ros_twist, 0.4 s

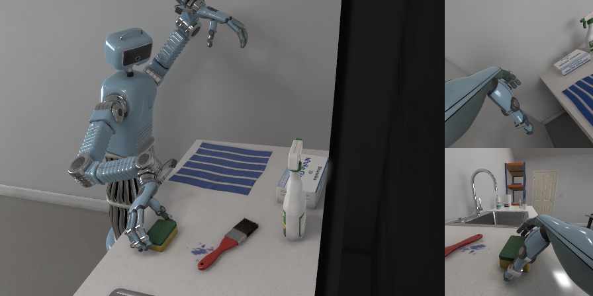R 556 -695 27, 64 -20 -75, -8 -98 19, 108, tips 18 24 127, 25 154 127, 7 154 127, -11 154 122, -28 155 104. L 562 -11 383, 0 0 -100, -100 0 0, 108, tips 16 -23 126, 25 -155 127, 6 -155 127, -11 -156 122, -28 -156 103. Camera 1052 -1418 758, -32 81 -49, 94 32 -8

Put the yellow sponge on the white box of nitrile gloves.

right_twist: {linear: {x: 0.003, y: 0.001, z: 0.029}, angular: {x: 0.00, y: 0.00, z: 0.00}}
right_gripper: {position: 0.082}
right_thumb: {thumb_x: 0.001, thumb_y: 0.034, thumb_z: 0.004}
right_index: {index_x: 0.000, index_y: -0.023, index_z: 0.000}
right_middle: {middle_x: 0.000, middle_y: -0.022, middle_z: 0.000}
right_ring: {ring_x: 0.000, ring_y: -0.022, ring_z: 0.000}
right_little: {little_x: 0.001, little_y: -0.022, little_z: 0.000}
left_twist: {linear: {x: 0.000, y: 0.000, z: 0.000}, angular: {x: 0.00, y: 0.00, z: 0.00}}
left_gripper: {position: 0.108}
left_thumb: {thumb_x: 0.000, thumb_y: 0.000, thumb_z: 0.000}
left_index: {index_x: 0.000, index_y: 0.000, index_z: 0.000}
left_middle: {middle_x: 0.000, middle_y: 0.000, middle_z: 0.000}
left_ring: {ring_x: 0.000, ring_y: 0.000, ring_z: 0.000}
left_little: {little_x: 0.000, little_y: 0.000, little_z: 0.000}
